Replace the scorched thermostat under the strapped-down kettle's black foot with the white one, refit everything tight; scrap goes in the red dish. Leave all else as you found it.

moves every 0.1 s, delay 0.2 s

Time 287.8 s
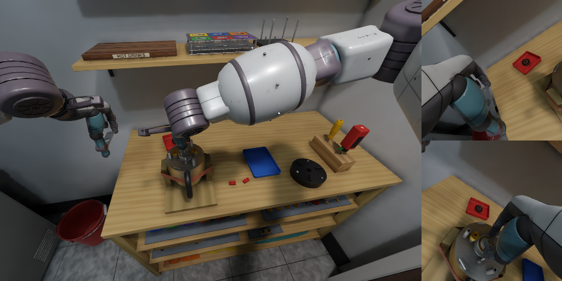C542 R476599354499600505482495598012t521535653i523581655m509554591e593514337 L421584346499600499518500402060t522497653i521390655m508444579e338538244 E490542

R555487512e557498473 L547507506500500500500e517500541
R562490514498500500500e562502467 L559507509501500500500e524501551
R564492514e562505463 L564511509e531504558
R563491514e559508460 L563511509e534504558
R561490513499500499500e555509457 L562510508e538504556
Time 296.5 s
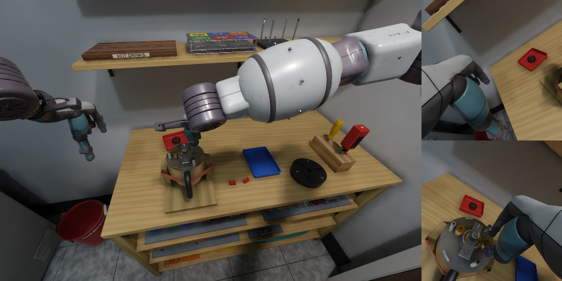C542 R486597355499600504482495598010t522537653i523579655m509554593e603514333 L411583344500600500518500402072t522505653i521380654m508446593e335538235 E490542

R499513500
R500510500
R501507500
R500504500
R500503500
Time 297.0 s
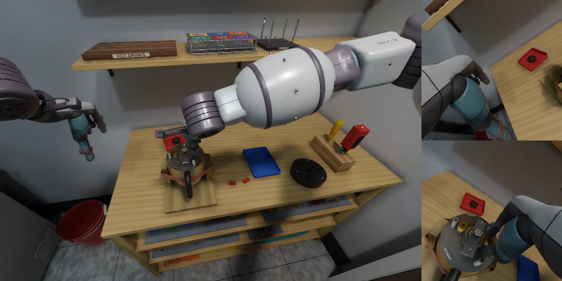C542 R485602355500600505482495598010t522537653i523579655m509554593e602516334 L411583344500600500518500402072t522505653i521380654m508446593e335538235 E490542

hold
hold
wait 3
R499500499
hold
R499500500
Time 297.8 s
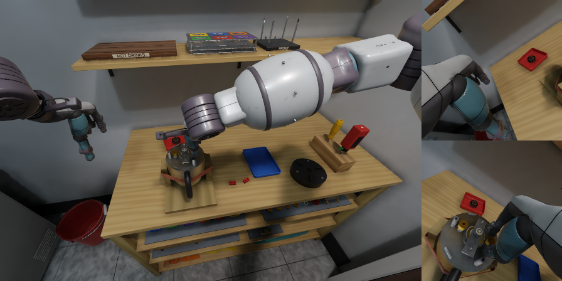C542 R485603356500600505482495598010t522537653i523579655m509554593e602517334 L411583344500600500518500402072t522505653i521380654m508446593e335538235 E490542

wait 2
Rt500501500i500499500
Rt500505500i501495500
hold
Ri501495500
Rt500502499i500497499
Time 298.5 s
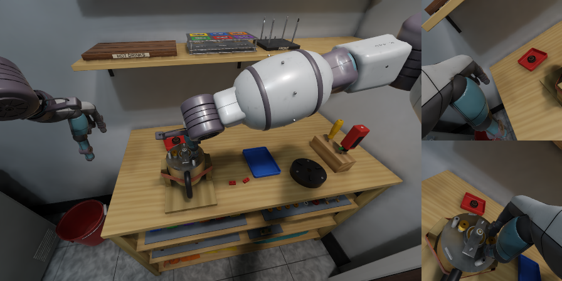C542 R485603355500600505482495598007t522539653i524577655m509554593e601517334 L411583344500600500518500402072t522505653i521380654m508446593e335538235 E490542

Rt501508497i501492497m500500497
Rt501513496i502488496m500499496
Rt501514496i502487496
Rm500500496
Rm500500496
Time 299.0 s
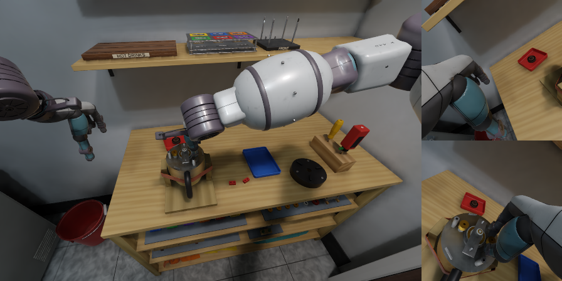C542 R485603355500600505482495598004t522540653i524575655m509554590e601517334 L411583344500600500518500402072t522505653i521380654m508446593e335538235 E490542

Rm500500496
Rm500500496
hold
Rm500500496
R500498500
